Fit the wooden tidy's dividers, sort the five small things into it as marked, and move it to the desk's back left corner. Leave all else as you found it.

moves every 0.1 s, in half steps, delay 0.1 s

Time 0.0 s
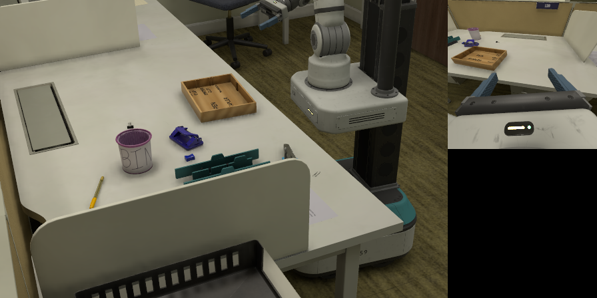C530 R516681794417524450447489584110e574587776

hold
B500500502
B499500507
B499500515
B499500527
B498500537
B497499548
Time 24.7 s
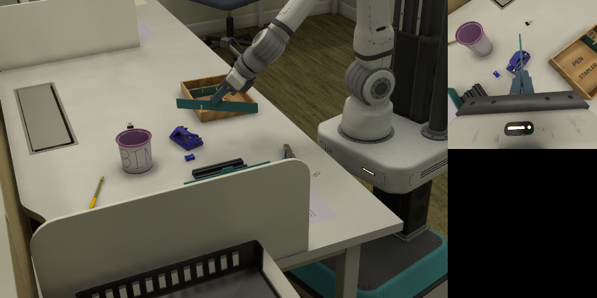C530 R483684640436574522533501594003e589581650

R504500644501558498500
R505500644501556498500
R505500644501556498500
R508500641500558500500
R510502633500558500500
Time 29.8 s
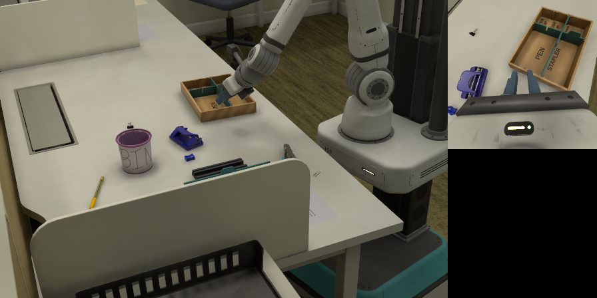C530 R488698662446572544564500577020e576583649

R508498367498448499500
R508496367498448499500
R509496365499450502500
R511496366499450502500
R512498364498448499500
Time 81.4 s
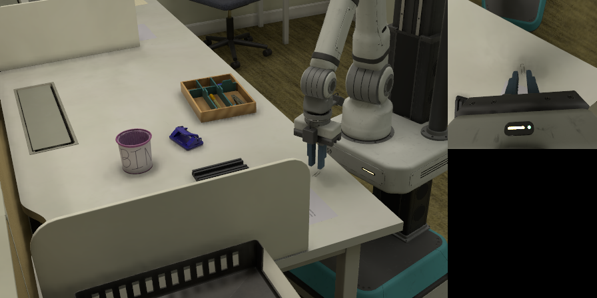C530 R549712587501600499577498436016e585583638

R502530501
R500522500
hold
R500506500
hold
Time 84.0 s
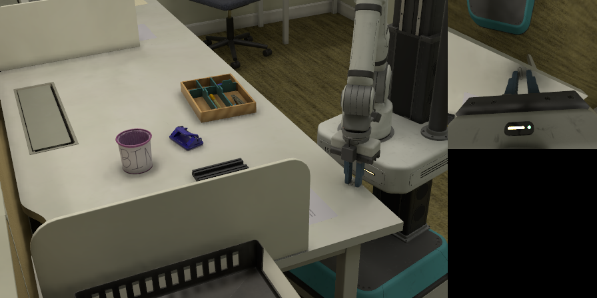C530 R572717573501600499577499437016e588584628

R520502476499538497500
R517502477498538499500
R516504476498536499500
R514504476500536500500
R510504478500532500500
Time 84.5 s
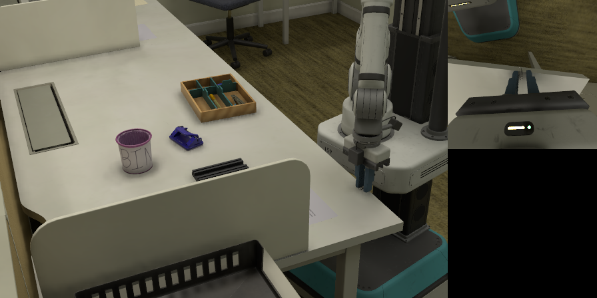C530 R577717568501600499553499415016e589585625

R509504482500526500500
hold
R500502496498506499500
hold
hold
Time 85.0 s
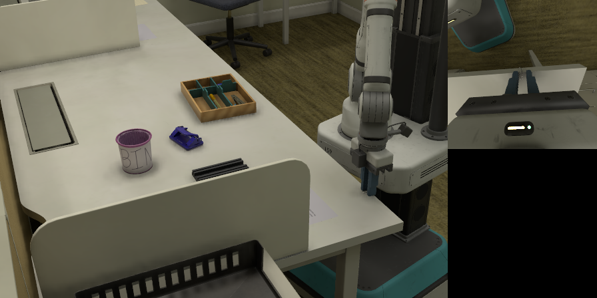C530 R579717564500600499537499407016e590586623

R505500507500500500500
R512498512502500501500
R518496513
R520498509
R514504507
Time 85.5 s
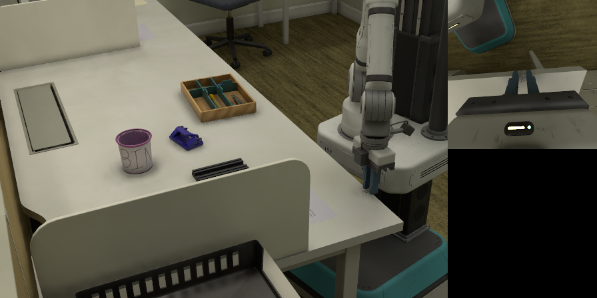C530 R580717565500600499536499407016e591585624

R505508503
R500510500
R498510499
hold
hold
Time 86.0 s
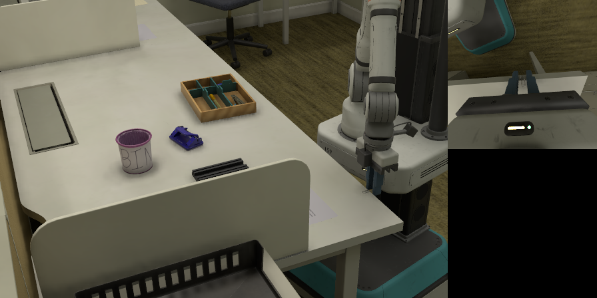C530 R582718567500600500536500407016e591586623

hold
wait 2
R500500500500500500497
hold
hold
R500500500500500500497
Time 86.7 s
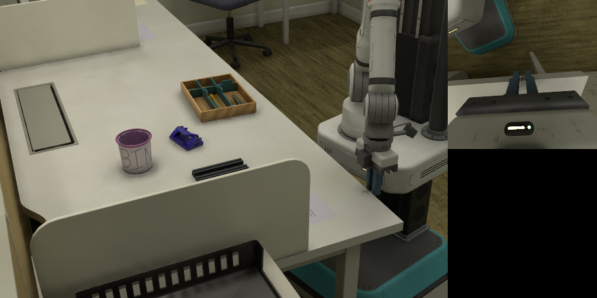C530 R582719566500600500536500407013e591586623

hold
R500500500500500500497
hold
hold
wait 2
R496482498
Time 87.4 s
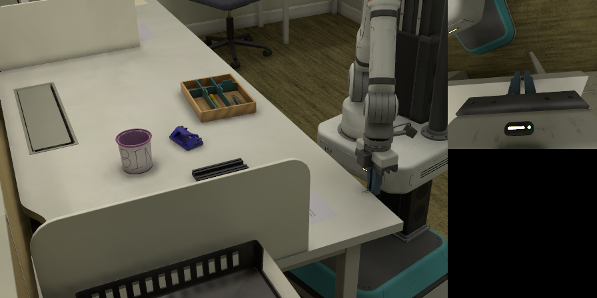C530 R582719566500600500536500407008e591586623

R488464497
R466450497500498500500
R442450501500496500500
R425464533500486500500
R415478566500478500500
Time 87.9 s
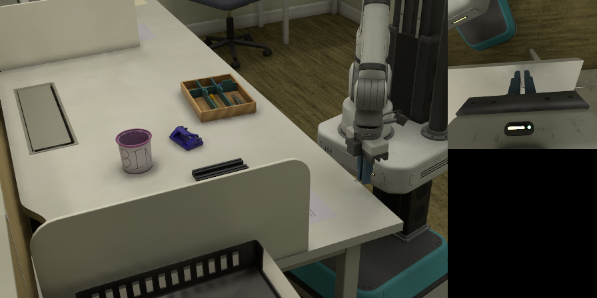C530 R574709566500600499539499408008e590584629

R410490590502472501500
R410494597502472501500
R412494600502472501500
R413492603502472501500
R415494604502470501500
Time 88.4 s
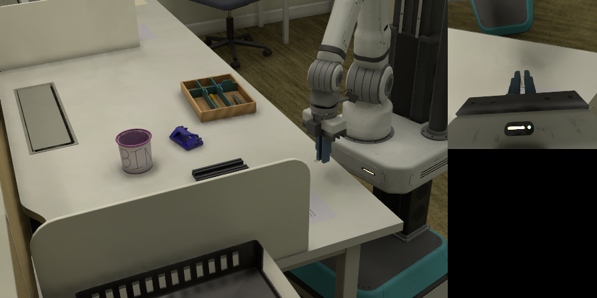C530 R551706589501600499559499419008e589582643

R417496604502468501500
R418494607501468503500
R418494607501468503500
R418494607504470502500
R418494607504470502500
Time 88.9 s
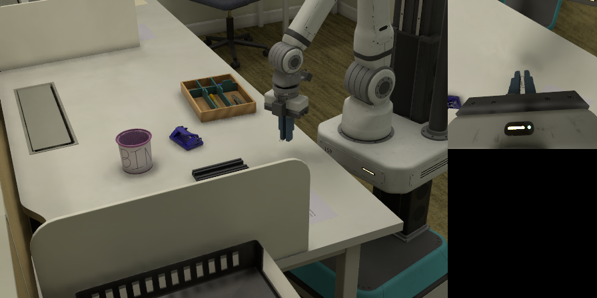C530 R530704616501600499579498439008e589581649

R422494609502470501500
R423494610502470501500
R423494610502470501500
R423496610502470501500
R425496611502470501500
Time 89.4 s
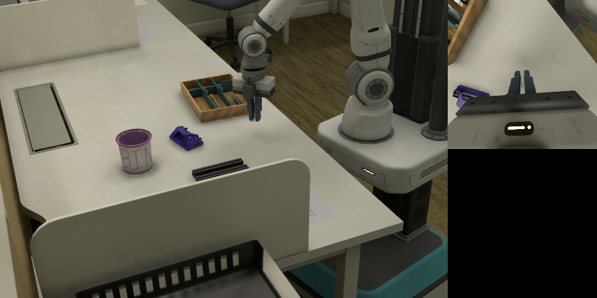C530 R510703644501600499592499461008e581582651

R424494612502470501500
R424494612502470501500
R426494613502470501500
R426494613502468501500
R428494614501468503500
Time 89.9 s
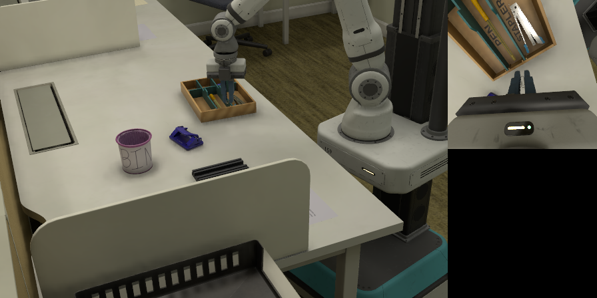C530 R492701672501600499599499486008e566586657

R428494614502470501500
R428494614502472501500
R428494614502472501500
R431494613502472501500
R434494610502472501500
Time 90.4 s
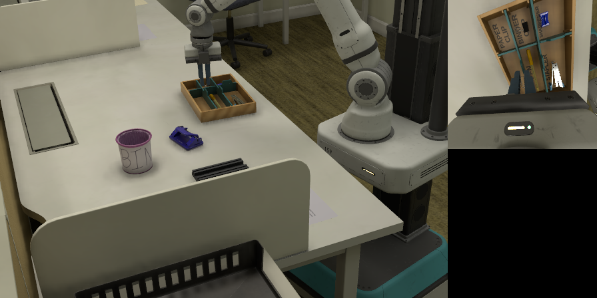C530 R475699699500600499599500510008e550593670

R438498601502474501500
R453512575500480500500
R472524544500488500500
R487520518
hold
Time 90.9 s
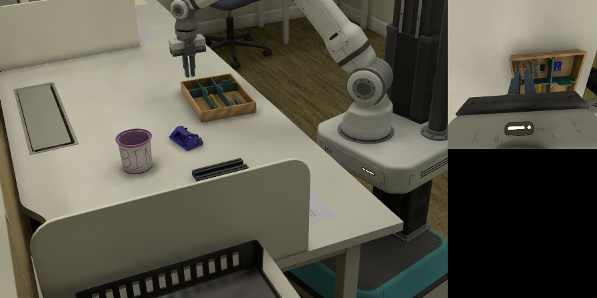C530 R462701721501600499596500530008e538604682

hold
hold
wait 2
R503500499
hold
hold
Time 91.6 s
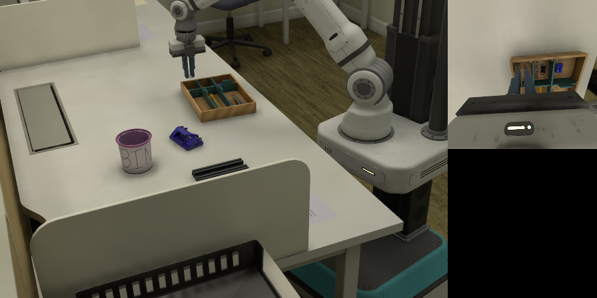C530 R462702721500600500596500529008e538605682

hold
R500514500
R500530500499500502500
R500540500
R500540500
R501534498
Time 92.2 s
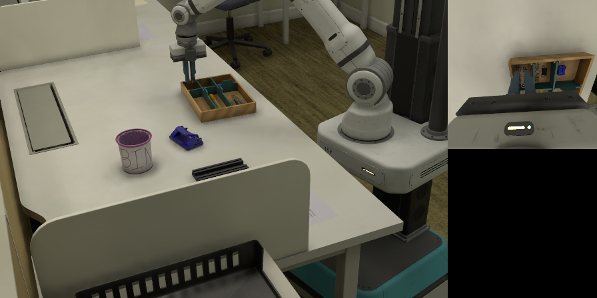C530 R462706721500600499596500529008e536606683

R501528498
R500522500
R500520500499500502506
hold
R502502501
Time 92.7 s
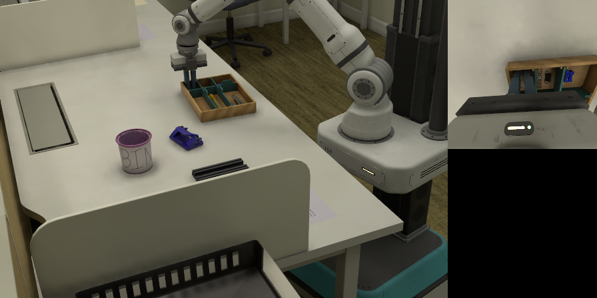C530 R462714721499600499596501529008e534608684

hold
hold
R500500500
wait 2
R500474500
R503448499502500501500
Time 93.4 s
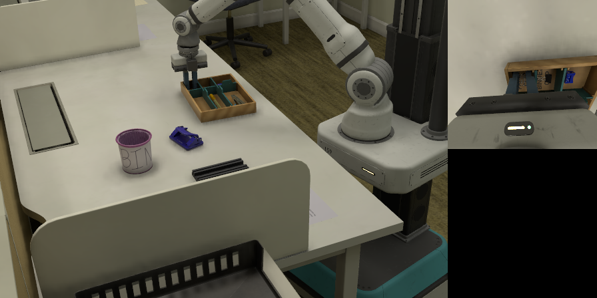C530 R462714721499600499596501529014e534608684

R516432494510500502500
R537440487520500505503
R568460477535500510500
R594480470547500513500
R599492465549500514500
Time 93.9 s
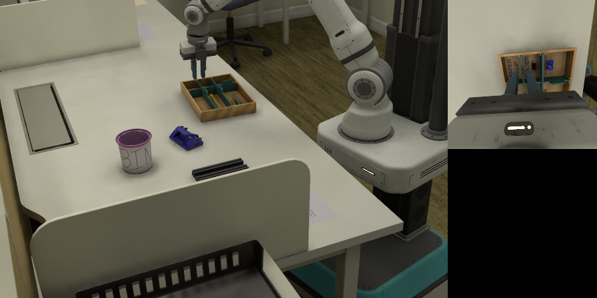C530 R472701718494598517596501529017e546597676

R588494469542500514500
R576496474537500511500
R570496478535500510500
R566494478533500509500
R566494478533500509500
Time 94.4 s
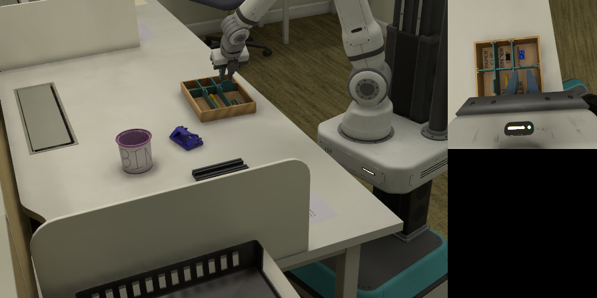C530 R492700711484586548595501530017e566586662

R560492480531502508500
R552494483527502508500
R531496490517500506500
hold
hold
